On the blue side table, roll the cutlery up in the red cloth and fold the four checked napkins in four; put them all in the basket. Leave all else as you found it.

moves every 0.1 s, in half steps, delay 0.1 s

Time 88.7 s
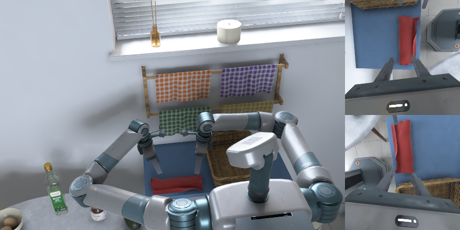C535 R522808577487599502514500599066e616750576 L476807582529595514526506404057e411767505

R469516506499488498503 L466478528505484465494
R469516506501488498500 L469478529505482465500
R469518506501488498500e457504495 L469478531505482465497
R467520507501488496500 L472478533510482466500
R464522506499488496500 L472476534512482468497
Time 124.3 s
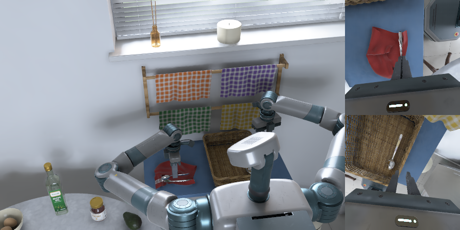C535 R605803603500600499594500535026e679745562 L496826584500600500513500401002e431772531

L499486498
hold
hold
L501498498
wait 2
R512498492 L506480500500496500500
R526496489 L513460503500490500500e506468515
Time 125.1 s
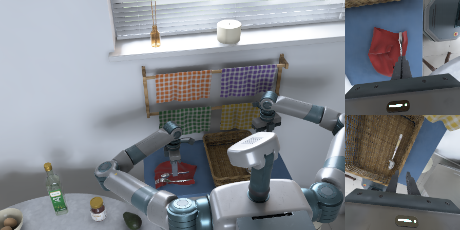C535 R605803603500600499594500535026e679745562 L496824584500600500513500401002e431771531

R543496482 L525436508500484500500e513446525
R552496478 L534424510500478500500e519428532
R550498478 L540432512500474500500e523428533
R545498482 L543450513499470498500e530446533
R535498484 L545472515499466498500
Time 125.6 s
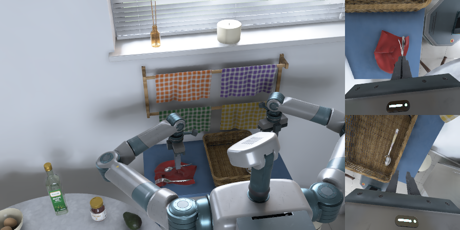C535 R614802599500600500594500535026e688746557 L502812586500600500527500404002e435758537

R528498488 L548486516499464498500
R524498489 L554492515500462500500
R522498490 L556496516500460500500
R520498488 L559496517500460500500
R520498488 L561496519500460500500
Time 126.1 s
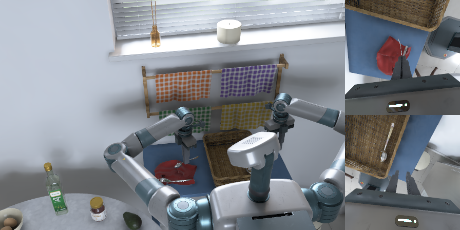C535 R620802597500600499594500535026e692746553 L513809590500600500552500415002e444757545

R516498491 L562496521502460499500
R516498491 L563496520502460499500
R514498492 L563496520502460499500
R514498492 L563496520500460500500
R512498492 L563496520500460500500
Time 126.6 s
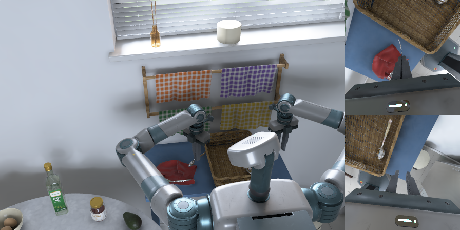C535 R623802596500600499594500535026e695746551 L526809594500600500575500433002e456757552

R511498493 L563498518502460499500
R509498494 L560498517502460499500
R507498494 L559498517502460499500e559496526
R505498497 L556496516500460500500e558494524
R503498497 L556498514500462500500e558494522
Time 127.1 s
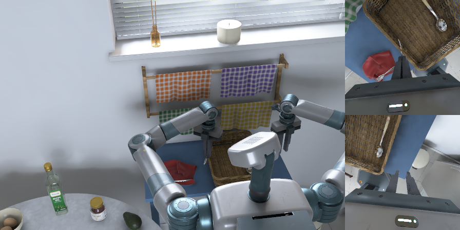C535 R625803595500600499594500535026e697746550 L538809598500600500590500455002e466757557

L553500513501462502500e560496521
Re500496500 L549506512501462504500
L548520510502462508500
L548534510503462512500
L546552508502464516500
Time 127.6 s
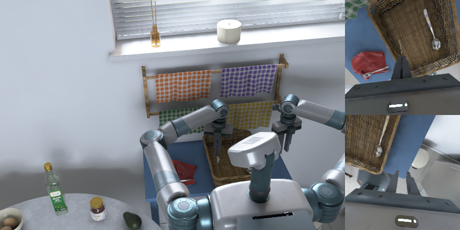C535 R626803595500600499594500535026e697746549 L551811602497600500599503485002e481756562

L539562506502464516500
L526566503502470516500
L515566500502476516500
L504564499501486518500
L501562498499494519510
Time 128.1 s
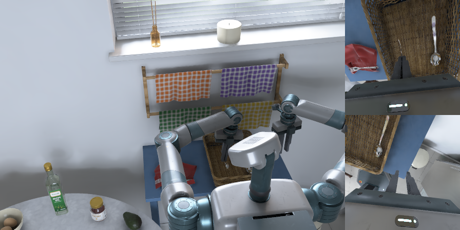C535 R626803595500600499594500535026e697746549 L558824603485599498598515508002e494762563

L499548498498500517506e547510504
L499532498499500513506e534496503
L498512499500500508500
hold
L498504499
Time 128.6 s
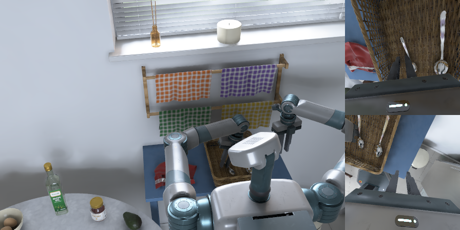C535 R626802594500600499594500535026e697746549 L558832603474597498596526509017e500762564

L498502499499502498503
R499498498 L498482499501504489500
L498458499502506477500
L493420498502508468500
L491394496503510464500
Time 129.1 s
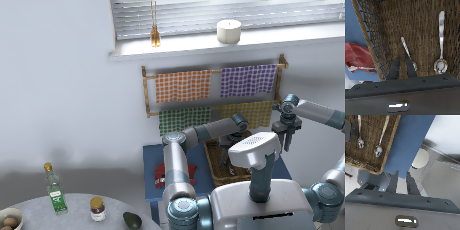C535 R626803595500600499594500535026e697746549 L558828603481598499598519507020e493760564

L488404495502516468500
L486432495500522475500
L482462495498530486500
L475478492498534494500
L467486486499538498500e464490491
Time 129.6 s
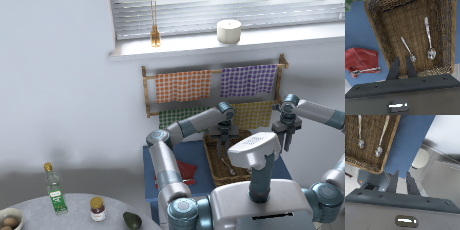C535 R626802594500600499594500535026e697746549 L555813603499600500600501495020e482757562

L458488484500540500500
L452490482500540500500
L445492480500540500500
L442492478500540500500
L438494477500540500500
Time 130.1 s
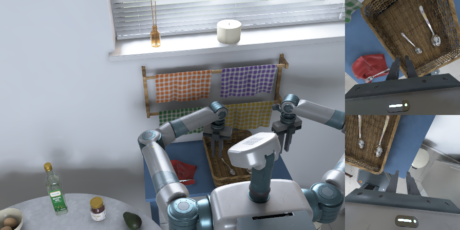C535 R626802595500600499594500535026e697746549 L546811600500600500593500464020e471755558

L436494476498540501500
L434494477498540501500
L436494476500540500500
L436496476500540500500
L436498476500540500500
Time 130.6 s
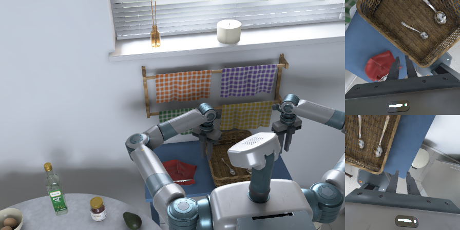C535 R626803595500600499594500535026e697746549 L533810595500600500579500439020e458755553

L436498476498540501500
L436502476500540500500
L434506477500540500500e443500464
L429516476500540500500
L423522475500540500500
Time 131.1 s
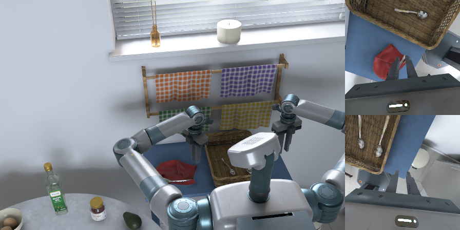C535 R626802595500600499594500535026e697746549 L519811591500600500558500418020e446756546

L422530473500540500500
L423534475500540500500
L429538476500540500500
L437542480501540502500
L450542484501538502500
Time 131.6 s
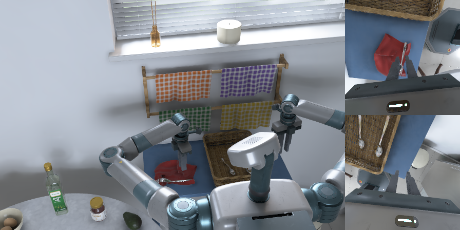C535 R626802595500600499594500535026e697746549 L504818586501600500531500405020e433760536

L463542487501534502500
L477542492500522500500
L486542495500512500500
L493536496
L496528499
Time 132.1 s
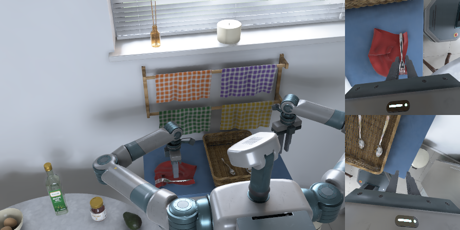C535 R626802595500600499594500535026e697746549 L497827584500600500513500401020e430764532

hold
L499506498
hold
hold
L498506499500502500500
L498514501500504500500
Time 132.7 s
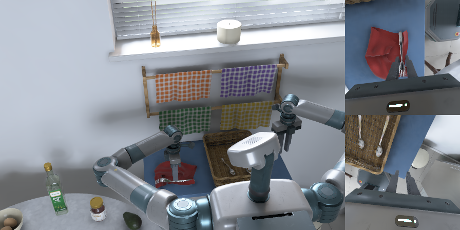C535 R626802595500600499594500535026e697746549 L497830584500600500513500401020e430765531

L496524501500506500500
L496528501500508500500
L496526501500508500500
L496522501500508500493
L498512501500508500500
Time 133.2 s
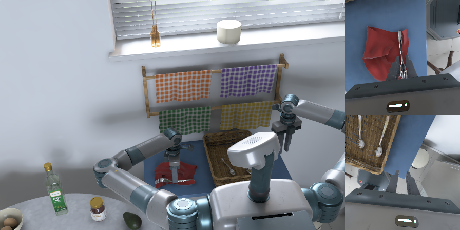C535 R626802595500600499594500535026e697746549 L496835585500600500508500400020e430768531

hold
hold
hold
L499498498500500500493
hold
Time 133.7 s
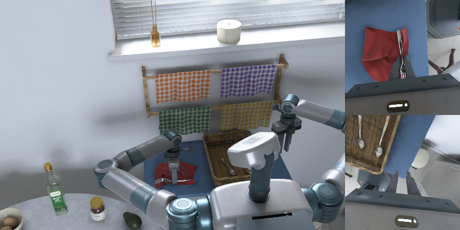C535 R626802595500600499594500535026e697746549 L496836585500600500505500400013e430768531

hold
L499500498500500500495
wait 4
L499498498
L499492498
L499480498
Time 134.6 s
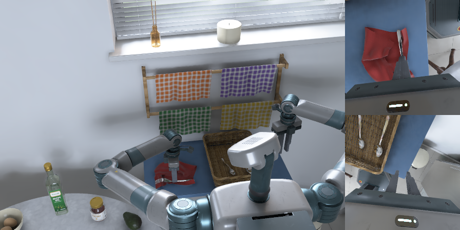C535 R626802595500600499594500535026e697746549 L496836585500600499505499400000e430768531

L501466498
L501452498e502472508
L501452498
L500456500
L499472498
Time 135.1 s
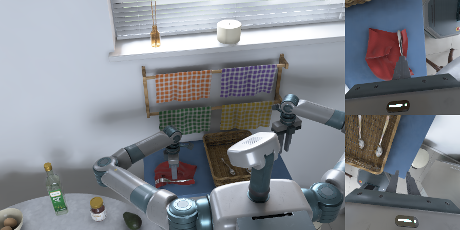C535 R626802595500600499594500535026e697746549 L496829585500600500505500400000e430764531

hold
L499492498
hold
hold
hold
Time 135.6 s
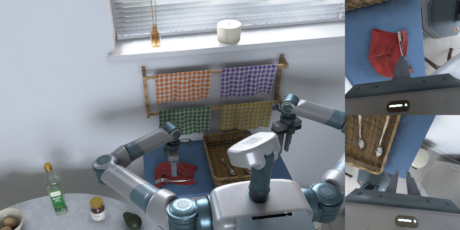C535 R626802595500600499594500535026e697746549 L496826585500600499505499400000e430763532

L498504499502500499510
L498510499
L494518500
L493522498501500502506
L491524498
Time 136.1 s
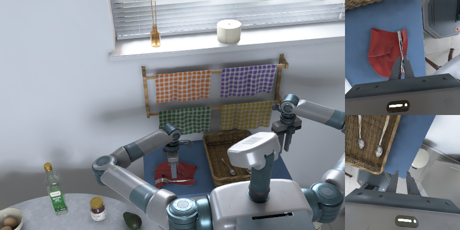C535 R626802595500600499594500535026e697746549 L495829585500600500505500400016e429764531

L491524498
L493520498
L494516500
hold
L498502499502502499503
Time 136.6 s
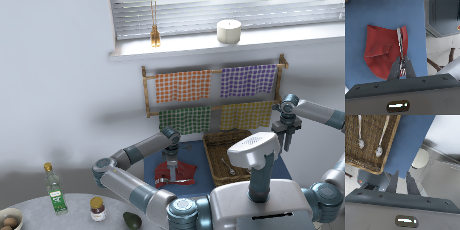C535 R626802595500600499594500535026e697746549 L494833585499600500505500400016e429766530

hold
hold
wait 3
L502500499
L502502499
L501506498
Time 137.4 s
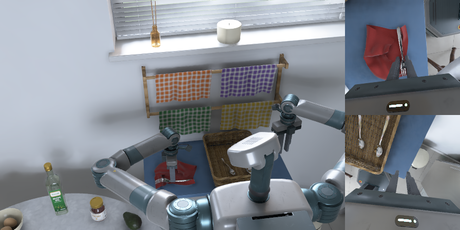C535 R626802595500600499594500535026e697746549 L494833585500600501504501400019e429766530

L499506498
L499506498499498498500
L499506498
L499506498
L499508498498500501500
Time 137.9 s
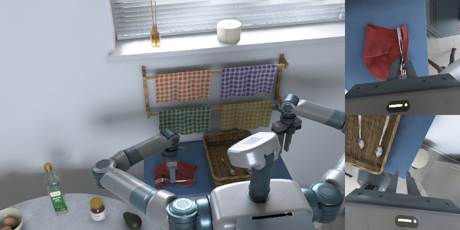C535 R626802595500600499594500535026e697746549 L494835585500600500505500400019e429767530

L499508498
L501508498
L501506498
L501506498
L499506498
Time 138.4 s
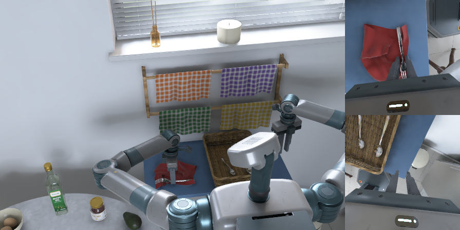C535 R626802595500600499594500535026e697746549 L494837585500600499505499400019e429768530

L499506498
L499504498500500500497
L499498498
hold
hold
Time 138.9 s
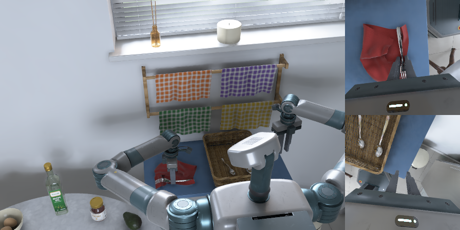C535 R626802595500600499594500535026e697746549 L494837585500600499505499400016e429768530

hold
hold
hold
L499498498502500499497
L499498498502500499490
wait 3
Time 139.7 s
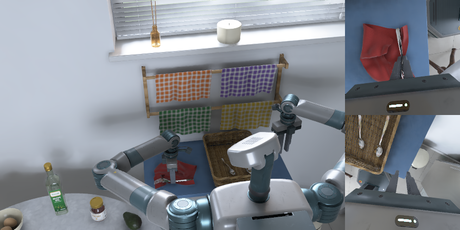C535 R626802595500600499594500535026e697746549 L494837585500600500505500400007e429768530

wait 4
L500494500
L500486500
L500474500
L501460498
L501452496
L501454496
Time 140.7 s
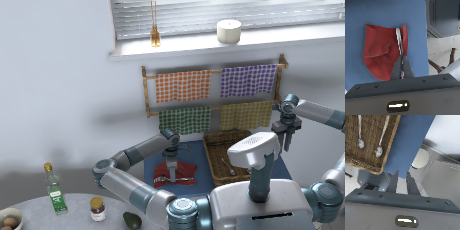C535 R626802595500600499594500535026e697746549 L494833585500600500505500400007e429766530

L499462498
hold
hold
L500496500
hold
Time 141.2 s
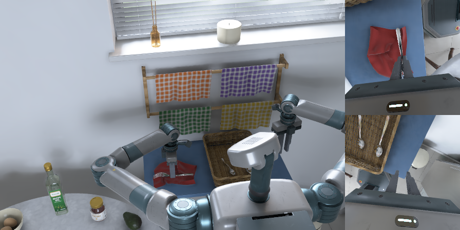C535 R626802595500600499594500535026e697746549 L494827585500600500505500400007e428764530

hold
hold
L504480499500494500500
L510460499500490500500
L519432501500482500500
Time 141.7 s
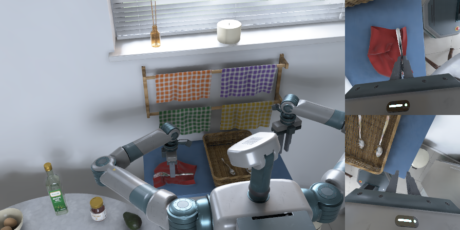C535 R626802595500600499594500535026e697746549 L494825585500600500507500400007e429763531

L526418503501476502500
L533420506501472502500
L535434507501470502500
L539458508500468500500
L544476509500466500500
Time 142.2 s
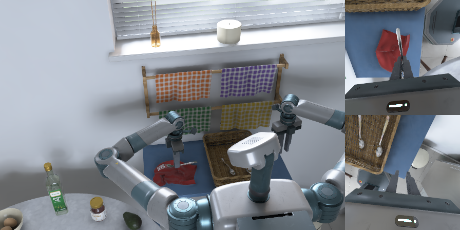C535 R626802595500600499594500535026e697746549 L501811587499600500527501404007e434756536

L551490511500464500500e536492532
L554494515500462500500
L558496515500460500500
L562496516500460500500
L565496518502460499500
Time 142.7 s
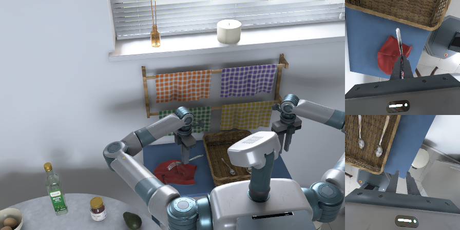C535 R626802595500600499594500535026e697745549 L511809590499600500550500413007e441755542

L570496521502462499500
L572496520502462499500
L574496521500462500500
L576496521500460500500
L577496523499460498500e573494538
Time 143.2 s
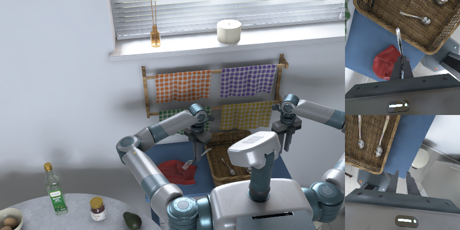C535 R626803595500600499594500535026e697745549 L528809595499600500574501433006e456755552

L579498524501460498500
L579498524502462499500
L580496522502462499500
L580496522502462499500
L579496522502460499500
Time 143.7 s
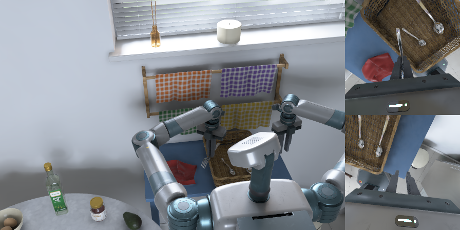C535 R626802595500600499594500535026e697746549 L545809600499600500590501457006e472754559

L577498523502460499500
L577502523500460500500
L579508522500462500500
L585524525499462498500
L588540526502464499500e592516512
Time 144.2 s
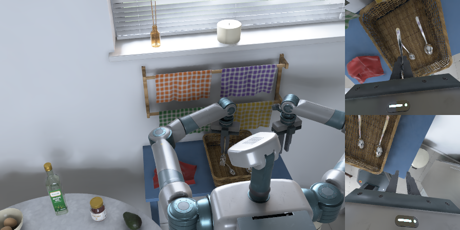C535 R626803595500600499594500535026e697746549 L562810605499600499599501484006e489754563

L583558525502462499500
L572566520502464499500
L549568512502472499500
L526566505502482499500
L509566502502490499500
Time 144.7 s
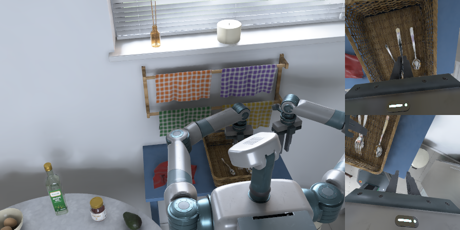C535 R626803595500600499594500535026e697746549 L576824610499600499600501508006e504761564

L504564499
L499552498
L501536498501500498508
L499518498
L497508497500500500500
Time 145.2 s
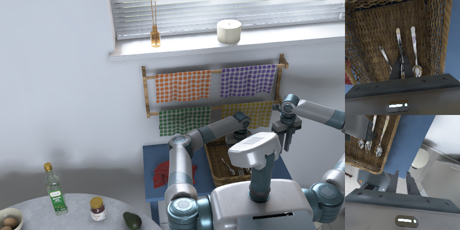C535 R626803595500600499594500535026e697746549 L576834610500600500600500510014e505767564

hold
L498498499500500500504
hold
L499496498
hold
hold
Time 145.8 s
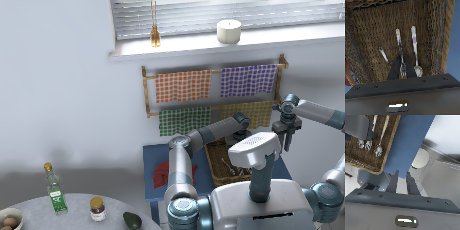C535 R626803595500600499594500535026e697746549 L576835610500600500600500510018e505768564

hold
hold
L497498497
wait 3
L498498499
hold
hold
L498474499500502500500
L498450499500504500503e503470503
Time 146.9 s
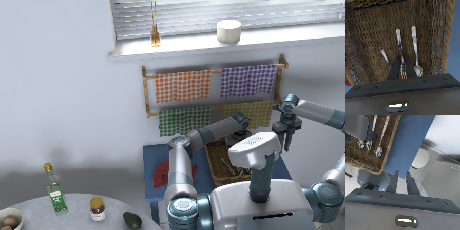C535 R626803595500600499594500535026e697746549 L576835610500600500600500510018e504768564

L498416499500506500500e502446506
L495400497500508500500
L493404498500510500500
L489422497500512500500
R495498497500496500500 L481448493500520500500
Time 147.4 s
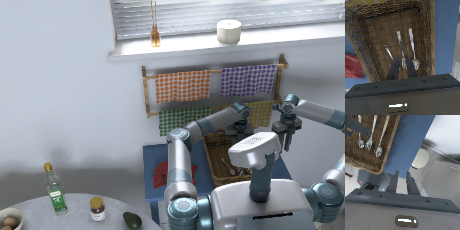C535 R626803595500600499594500535026e697746549 L575816610500600500600500503021e503756565

R491498496500494500500 L470468489500528500500
R481498493500492500500 L452480484500536500500
R475498490502490499500 L435486480500538500503
R466498489502490499500 L417488475500540500500
R461500488502490499500 L403490470500540500500
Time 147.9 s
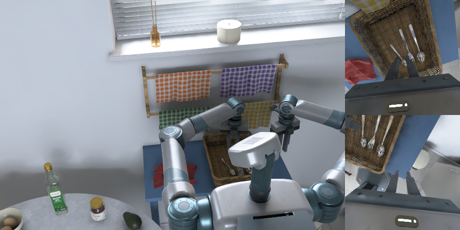C535 R623803594500600500592500540026e695746551 L565812607500600500598500480024e492755564

R455500487500490500500 L391490465500540500500e395502479
R451500486500490500500 L384492463498538501500e389498472
R444500486500490500500 L379492460498538501500
R442502485500490500500 L379496460498538501500
R439500488500490500500 L381494460498540501500
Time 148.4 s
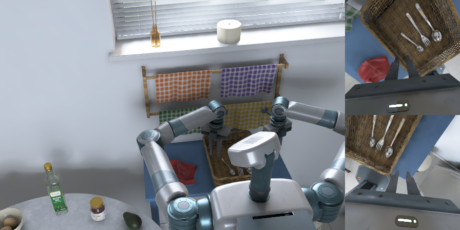C535 R613803591500600500588500547026e689746556 L541810600500600500588500452024e468755558

R437500488500490500500 L386496462500540500503
R433502489500484500500 L391498463500538500500
R427504489500478500500 L393502463498538501500
R414504488501472502500e430502540 L390506461498538501500
R402506489501468502503e416500543 L388508460498540501500
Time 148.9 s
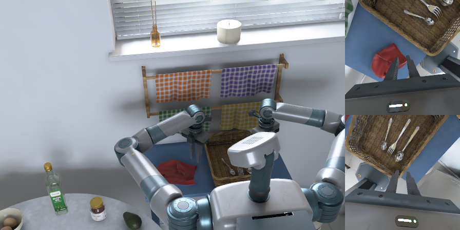C535 R600804589500600500583500556026e681746561 L520810593500600500573500432027e451756549

R391506488500468500500e408496543 L383512459500538500500
R382510486500466500500 L383516459500538500500e417506429
R375510484502466499500 L388518460500538500500
R374508484502466501500 L394516462500540500503
R377512483501466502500 L406520465499540502500
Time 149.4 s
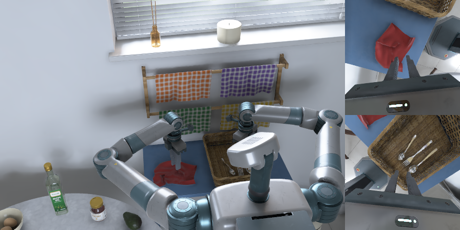C535 R573806587501600500565500576029e656745572 L494814585501600501548500412030e428757531

R382512486501468502500 L419520470499538502500
R391514488501466502500 L438518479501534502500
R400514490501466502500 L452516484500530500500
R408514490501464502500 L463516487500524500500
R412514490500462500500 L470516489500518500500
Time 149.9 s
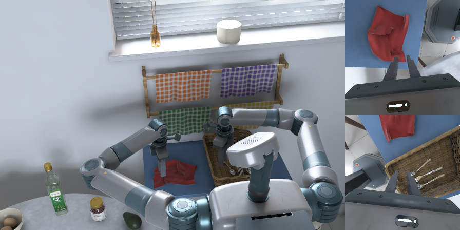C535 R550809585500600500544500590029e634748576 L480818580500600500525500403030e420759520

R415516492500460500500 L475518490501514502500
R417518493501460502500 L479518491500512500500
R422520494502462501500 L481518493500512500500
R426522495502462501500 L486516493500512500500
R431524496502462501500 L490512494501514502500
